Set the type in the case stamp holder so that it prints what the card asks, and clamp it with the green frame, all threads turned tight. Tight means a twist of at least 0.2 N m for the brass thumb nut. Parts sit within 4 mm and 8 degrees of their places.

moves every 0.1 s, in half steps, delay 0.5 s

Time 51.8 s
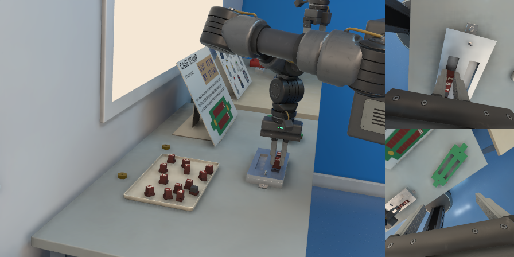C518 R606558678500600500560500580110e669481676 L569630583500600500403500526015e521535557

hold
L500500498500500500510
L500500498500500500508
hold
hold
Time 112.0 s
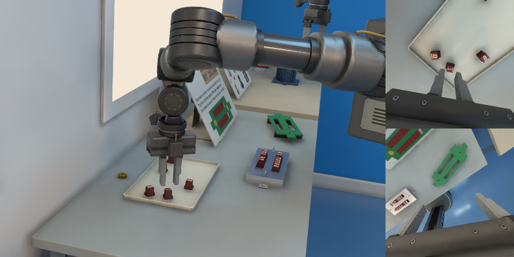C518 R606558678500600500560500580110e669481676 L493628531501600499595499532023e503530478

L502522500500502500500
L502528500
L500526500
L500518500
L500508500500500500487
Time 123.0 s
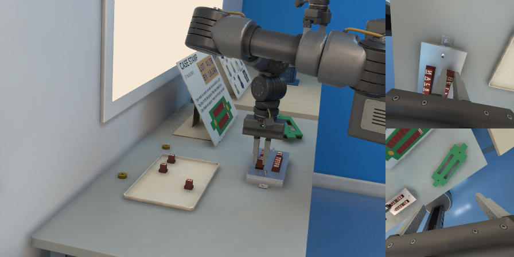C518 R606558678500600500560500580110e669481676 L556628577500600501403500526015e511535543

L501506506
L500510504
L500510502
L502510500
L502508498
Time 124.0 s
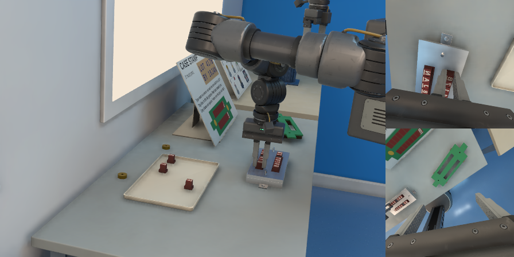C518 R606558678500600500560500580110e669481676 L556631578500600501403500526015e512537544

hold
hold
L500494500
L500472500e502470500
L498452498e504438498
L487448491e500426486
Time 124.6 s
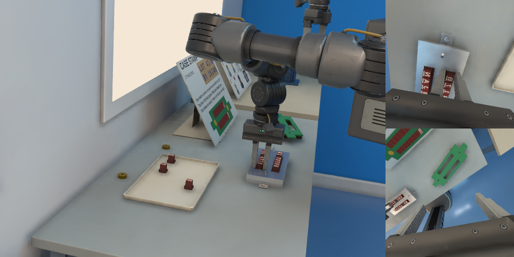C518 R606558678500600500560500580110e669481676 L556631578500600501403500526023e512538544

L474452479e490438463
L448446461e476442428
L430436449
L419434442
L421436440
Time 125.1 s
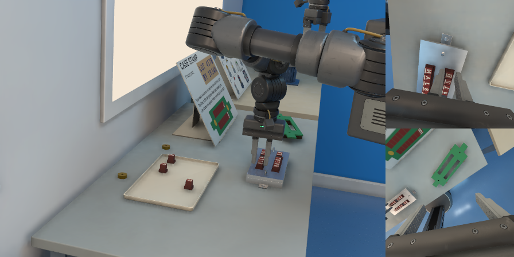C518 R606558678500600500560500580110e669481676 L555625578500600501403500526023e512528543

L421440442
L421444444
L421448444e501466399
L426454446e511456414
L441464456e513462436
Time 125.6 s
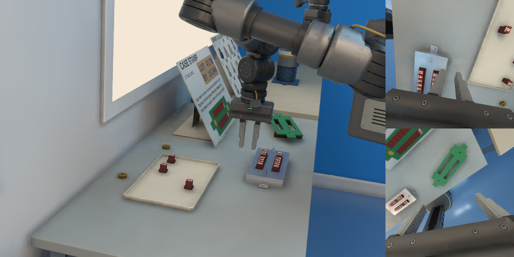C518 R606558678500600500560500580110e669481676 L540611567500600501403500526023e506515520

L461478472
L481490488
hold
hold
hold
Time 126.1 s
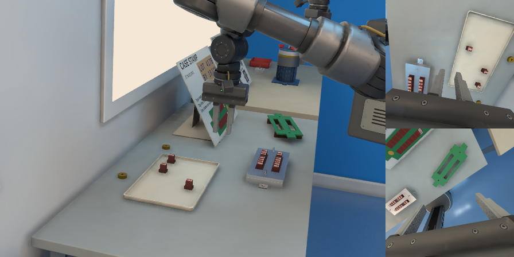C518 R606558678500600500560500580110e669481676 L521597553500600501403500526023e506506496

hold
hold
R504498504
R509496507500500502500
R513494513500500504500
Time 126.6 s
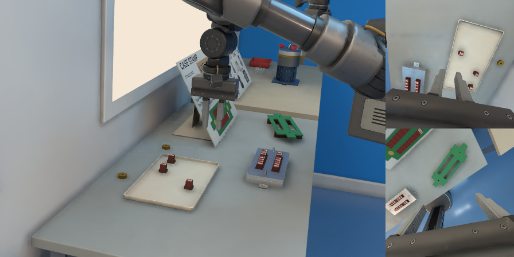C518 R606558678500600500560500580110e669481676 L518596551500600501403500526023e507506494

R520490518501498506500
R527488523501498506500e540496496
R533488525501498508500e548496495
R537486526501498508500e556500496
R541486530501496510500e564508499
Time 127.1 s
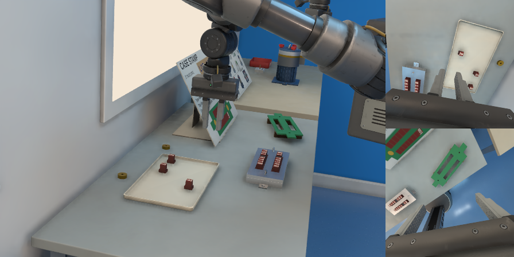C518 R607558679499600500560501580110e671481676 L518596550500600501403500526023e506506494

R546488531499496512500e570512498
R550492531500494514500e578516498
R552496531500494516500e582522495
R553500526498492518500e584532497
R551504523498490518500e584540497
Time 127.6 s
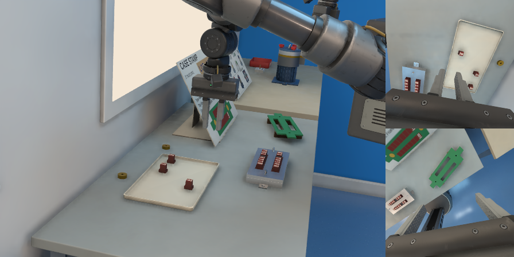C518 R615555685493600500559504581110e684481676 L518596550500600501403500526023e507506494

R548510519498486520500e582548497
R542518514498484522500e580558499
R535526508497480525500e577570502
R524532501497478526500e567580505
R511536495497474528500e559588506
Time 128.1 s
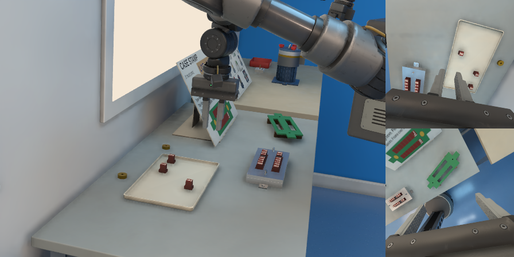C518 R627553692479598498553513584110e704488675 L518596550500600501403500526023e507506494

R496538486499470530500e547594509
R481540478499466532500e534602514 L500500498
R469540471502462534500e520606518
R456542467502462534500e502602520
R448550465503462530500e487600526
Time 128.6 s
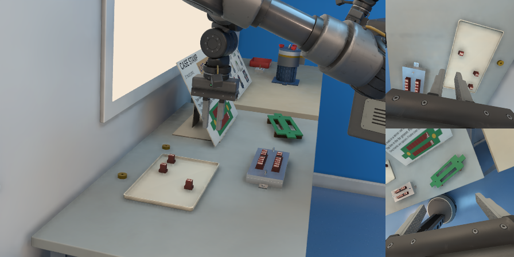C518 R636559695459591491534524591110e723507676 L518596550500600501403500526023e507506494

R446560466502466522500e473594527
R446568466502470516500e463580528
R444570466501470512500e453568527
R441570460503468510500e445554528
R441566454507468507500e437548529
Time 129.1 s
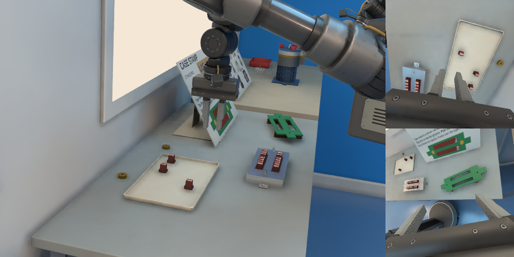C518 R629570688440576475497528596110e726532680 L518595550500600501403500526023e507506493

R440564446509466505500e431538528
R440560444511462505500e423526529
R442554444515460504500e418516527
R446548446517460504500e416508525
R452546447518460502500e416500521
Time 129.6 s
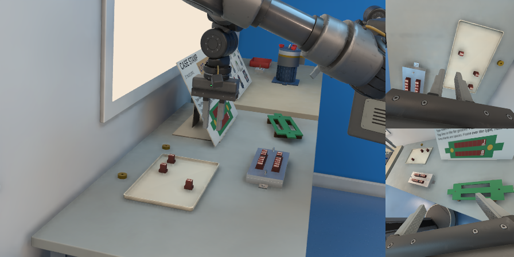C518 R615586679440569460467524591110e714549688 L518596550500600500403500526023e507506493

R461542454522460502500e418488519
R467540459524460499500e415472517
R474538469526460499500e421466513
R480534478528462497500e422460508
R487530487528464497500e426456508 L500500500
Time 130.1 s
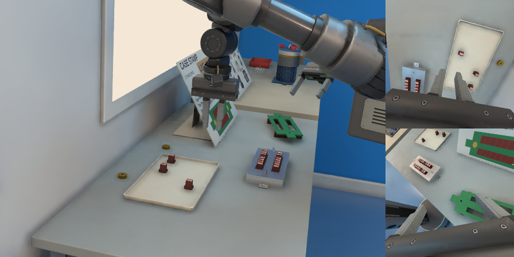C518 R601600665453572450437512577110e693553694 L518596550500600500403500526023e507506494

R492526499528466495500e432450503
R499524508530466495500e437446497
R502520518530468495500e443444494
R505514524529472493500e447442492
R507510531529474493500e453444489
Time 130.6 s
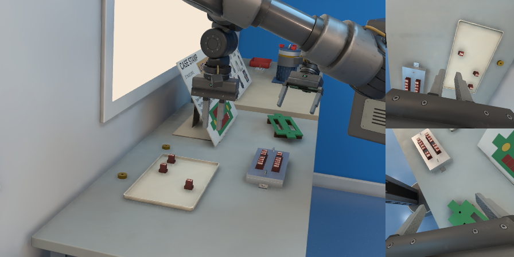C518 R593610657470583453415499552110e673545697 L518596550500600500403500526023e507506494

R510506537527476493500e458444486
R512502541525480493500e468448487
R512498541523482493500e470448485
R512494539523484491500e474454487
R512492539521486494500e478460486
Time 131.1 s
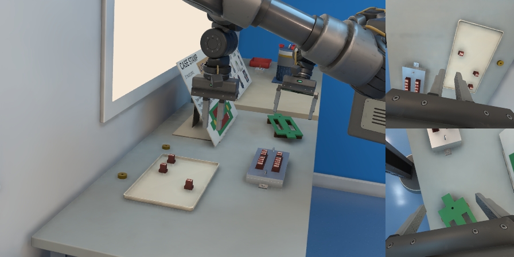C518 R593615661486594469403494525110e660531696 L518596550500600500403500526023e507506494

R512492535517488494500e480464486
R509492531513490495500e485468488
R509492527511492495500e487474489
R506492521510494497500e491482493
R505494513508496497500e496490496
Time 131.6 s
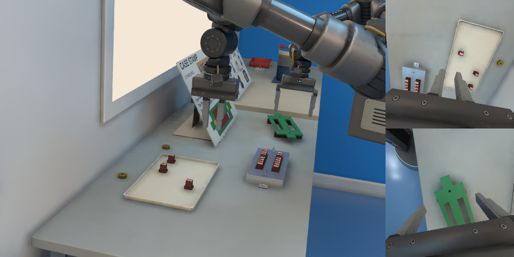C518 R596615671495599488400496508110e653519692 L518596550500600500403500526023e507506494

R503498508e498496498
Re498496498
hold
hold
hold
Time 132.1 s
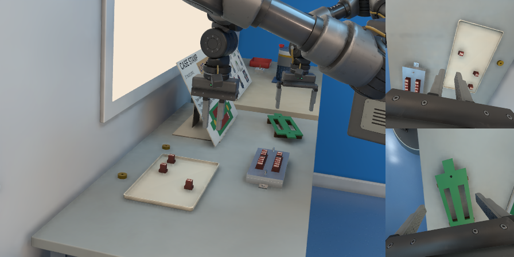C518 R598613678500600499400500500110e650513690 L518595550500600501403500526023e507505494

R492520521e499530508
R483544544e496560515
R480570558e490578515
R480580556
R488558538
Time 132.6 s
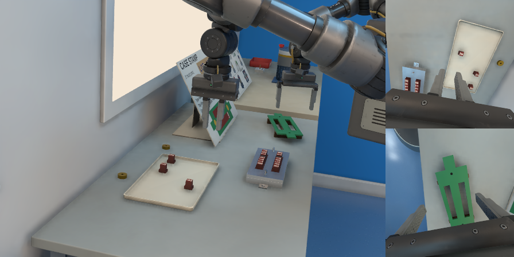C518 R598613678500600500400500499110e650513690 L518596550500600501403500526023e507506494

hold
hold
hold
hold
R500514500500500500496
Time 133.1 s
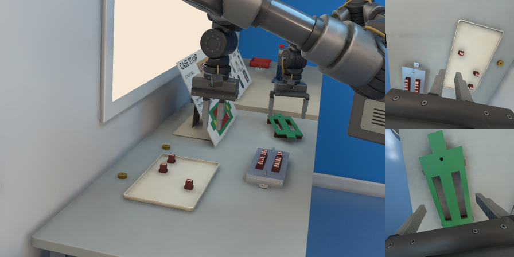C518 R594628690501600499400501499110e647528692 L518596551500600500403500526023e507506493

R500524500500500500490
R500526500
R500518500500500502497
R500512498
R500506500500500500500
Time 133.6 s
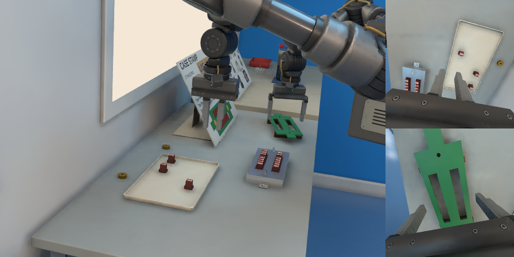C518 R594629690500600500400500499110e647528693 L518596550500600501403500526023e507506493

R500502500
hold
hold
R500498500500500500487
hold
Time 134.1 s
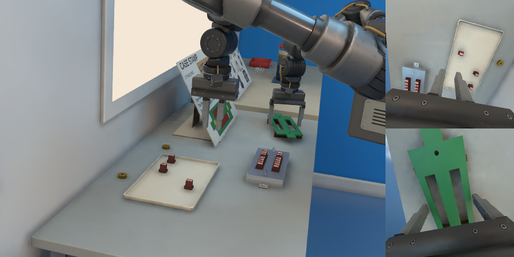C518 R594633690500600500400500499097e646531693 L518596550500600501403500526023e507506493

hold
hold
hold
hold
R500494500
R500482500500500500504
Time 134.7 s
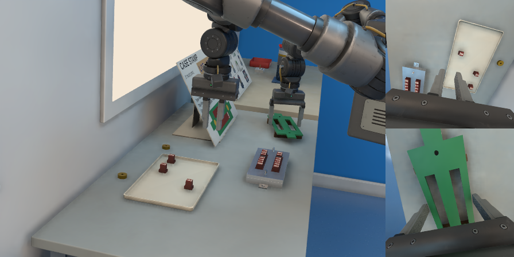C518 R594633690500600500400500499092e646531693 L518596550500600501403500526023e507506493

R500466500
R500452498
R499452488
R493470473500502500500
R486486447500504500500
R475492416500506500500e464490488
R468492393500508500500e445490480
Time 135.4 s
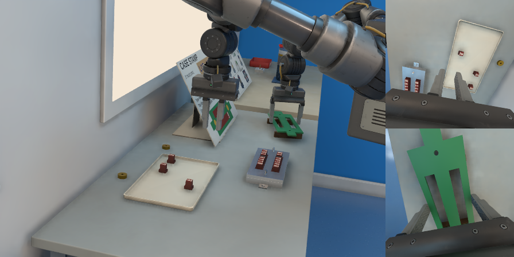C518 R594629690500600500400500499092e647528693 L518596550500600500403500526023e507506493

R467492385500508500500e437492475
R467494385500508500500e432496471
R470496389500508500500e430498467
R468496387498508500500e423502460
R468498389498510500500e420502452
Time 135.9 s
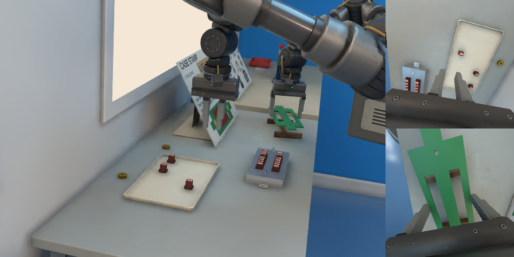C518 R591623678500600500400500503092e641524690 L518595551500600500403500526023e507506494

R468498389500510500500
R470500387500508500500
R467500385500508500500
R467500385498508500500
R470502389498508500500
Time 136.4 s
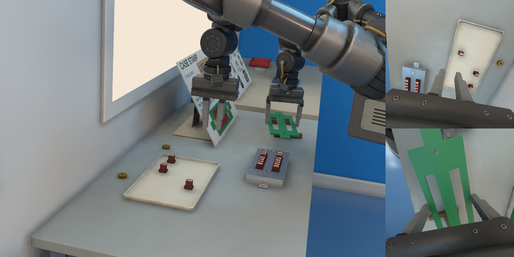C518 R582622649500600500401500510092e623524681 L518595550500600500403500526023e507505494

R470504389500508500500e429508419
R468504387500508500500e430506407
R468504387500508500500e438506408
R473506400500508502500e451510419
R480510428500506502500
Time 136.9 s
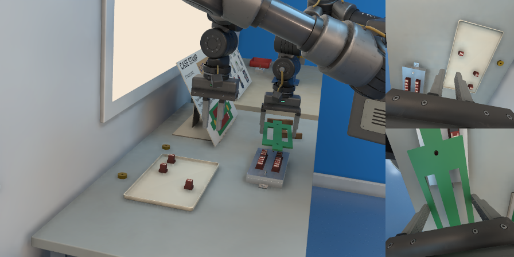C518 R574622621500600500402500518092e603526664 L518596550500600500403500526023e507506494

R487514457
R494516485498502500500
R500514498
hold
hold
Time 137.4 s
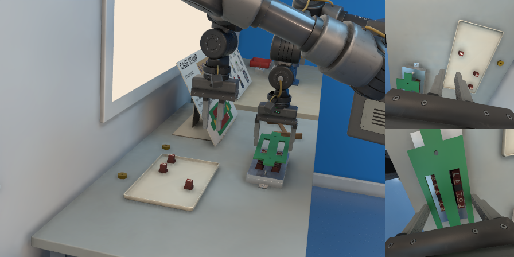C518 R567623594500600501403500525092e588529643 L518596550500600501403500526023e507506493

hold
R500500500
hold
R500502500
R500506500
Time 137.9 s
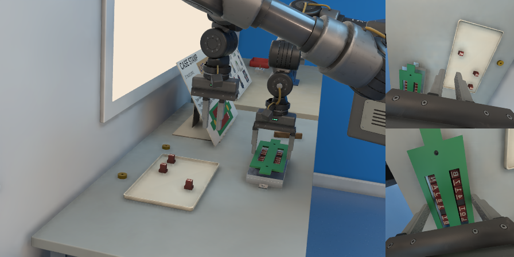C518 R566627590499600500403500526092e587531641 L518596550500600500403500526023e507506493

R500510498
R500512498
R500510500
R500510502
R500512500
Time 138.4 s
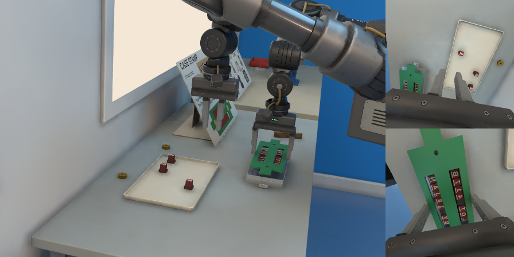C518 R565627590500600500403500526092e587532641 L518596550500600501403500526023e507506493

R502512500
R502508500
hold
R500500500
hold
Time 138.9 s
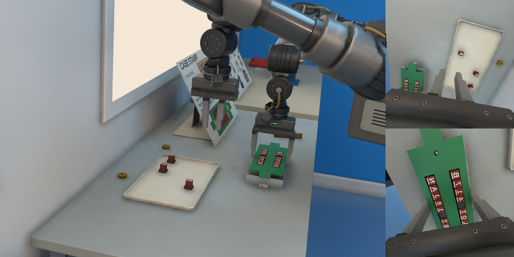C518 R565630590500600500403500526092e587534641 L518596550500600501403500526023e507506493

hold
R500500500500500500513 L482506504500492500515
R500496500 L459516509500482500500
R500478500 L425530514500466500500
R500456502 L399542519500454500500e486534518
R506434515 L382550521502446500500e486536520
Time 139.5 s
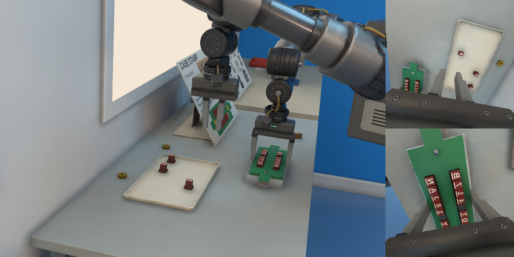C518 R565632590500600500403500526092e587535641 L518596550500600501403500526023e507506493

R514420533e525426529 L380552521506444501500
R529410561e545402547 L380556521510444503500
R539404582e565398565 L382558523511444505500
R544410594e579416578 L382564523509444505500
R543420596e585436579 L386566522505446506500
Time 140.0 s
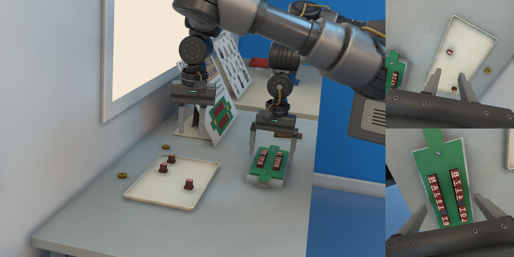C518 R566624591499600500403499526105e588529642 L499603554501600501400501496038e504512497

R543428598e591446575 L407572518502458504500
R543430600e596450570 L435574513502470504500
R545434596 L469562507500484502500
R544434594 L490544503
R545436596e605446539 L500524500
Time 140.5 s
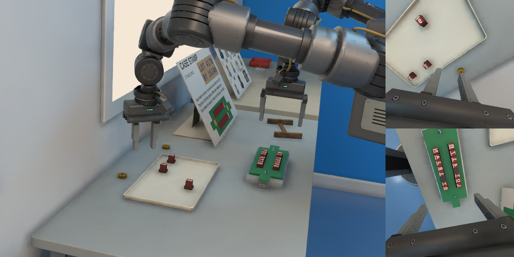C518 R574602610499600500403499526105e604508658 L469618559497600507413501450038e501526506

R542440592e602446527 L500508500
R534454573e578464518 L500500500502500502500
R524470550
R511486525
hold
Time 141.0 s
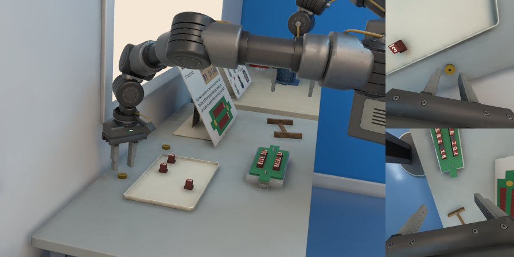C518 R585585635499600500403499526105e629496674 L461632561496600506421500439038e501537514

hold
hold
hold
hold
L500512500500486500500
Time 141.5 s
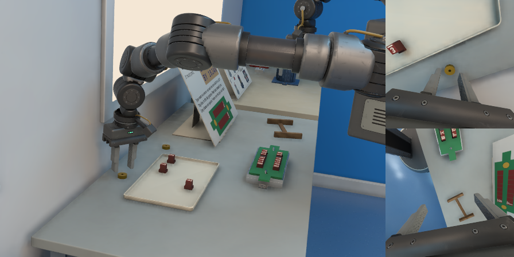C518 R590578646499600500403499526105e642491677 L461632561495600507421500439038e501537513

L500524500500476500495
L500528500500480500500
L500522502500490500492
L500514500
L502506500500500500489
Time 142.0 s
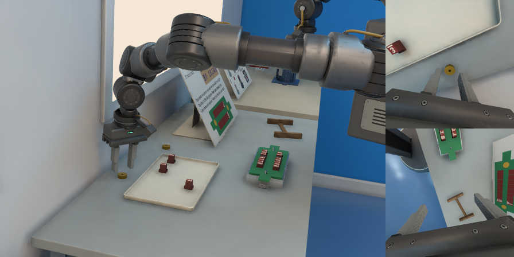C518 R590578646499600500403500526105e641491677 L461633561494600507423500437038e501537513

hold
hold
hold
L500496500
L500468500
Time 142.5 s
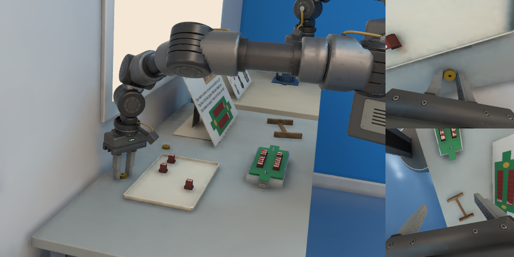C518 R590578646500600500403500526105e641491677 L461637561494600506429500430025e501541514

L502440500
L522430502500504500500
L551442505500510500500
L589456508500520500500e500454460
L622470513500526500500
L642482513500530498500
L648490514500530498500
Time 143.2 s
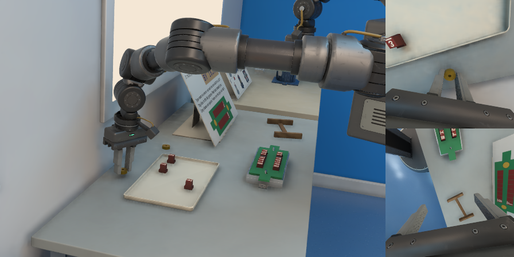C518 R590578646500600500403500526105e641491677 L461630561494600507429500430025e501535511

L646496514500530498500
L647498516500532498500e503492524
L646500514500532498500e504492540
L648502514498532498500e506492558
L648504514498530498500e510498575
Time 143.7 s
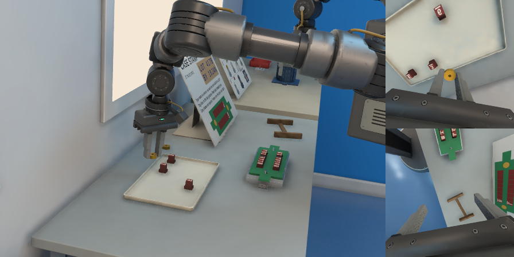C518 R590578646500600500403500526105e641491677 L487621563495600508417500445025e501528503

L646504514500530498500e518500591
L644506514500530498500e523504602
L640510513500530498500e535508615
L612512510500524498500
L579512507500516498500
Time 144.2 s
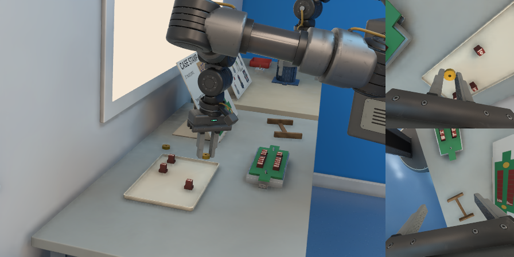C518 R590578646500600500403500526105e641491677 L524621567497600508405499469025e502526514

L539508504500508500500
hold
hold
hold
hold
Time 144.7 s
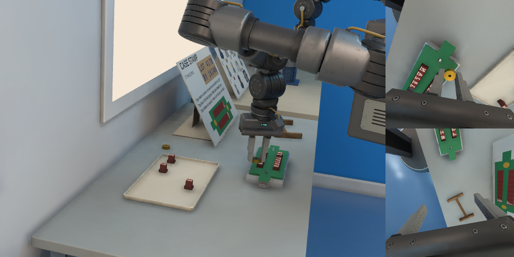C518 R590578646500600500403500526105e642491677 L556623570499600509400500492025e509528538

hold
L500500498
L501504494
L501506490
L501506488
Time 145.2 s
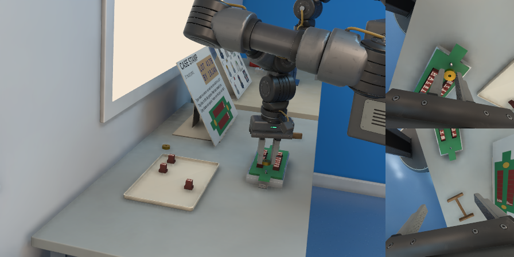C518 R590578646500600500403500526105e642491677 L559624570499600509400500494025e510529540

L499506490
L501506490
L501508492
L499510494
L500512498
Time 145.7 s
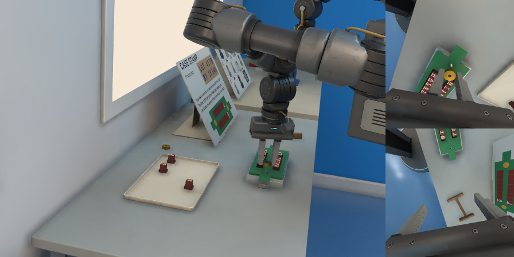C518 R590578646500600500403500526105e642491677 L559625569499600509400500494025e510530540

L500512500
L500512500
hold
L500500500
hold
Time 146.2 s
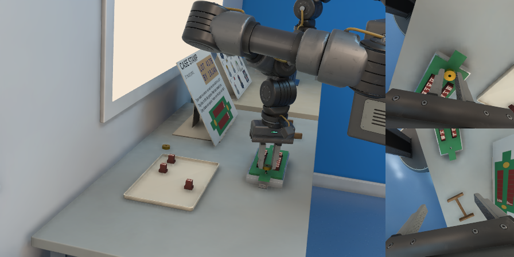C518 R590578646500600500403500526105e642491677 L559627567499600509400500494025e509532539

hold
hold
hold
hold
L500500500492500499510
L500500500484500498507
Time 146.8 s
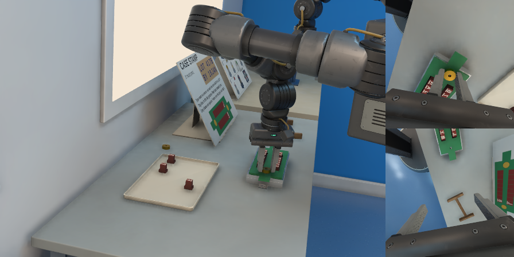C518 R590578646500600500403500526105e642491677 L559629567499600509400500494025e509533539

L500500500486500500500
L500500500492500501500
hold
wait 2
L500500500500500500487
hold
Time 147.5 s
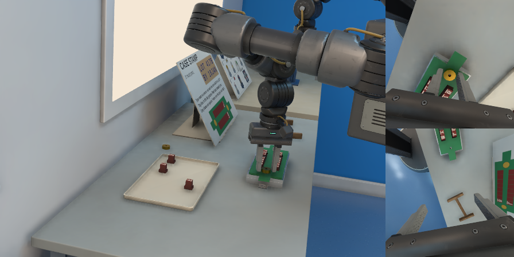C518 R590578646500600500403500526105e642491677 L559629567500600500400500494032e511532542

hold
hold
hold
hold
L500502500502548500500
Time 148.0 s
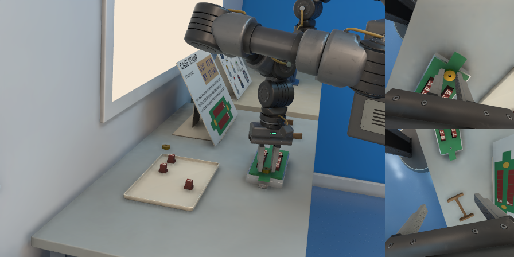C518 R590578646500600500403500526105e642491677 L559629567500600500400500494025e511532542

L500502500502598500500
L500502500500626500500
L500502500500630500500e502502502
L500502500500630500500
L500502500500630500500
L500502500500628500500e500500502
L500502500500628500500
L500502500500628500500
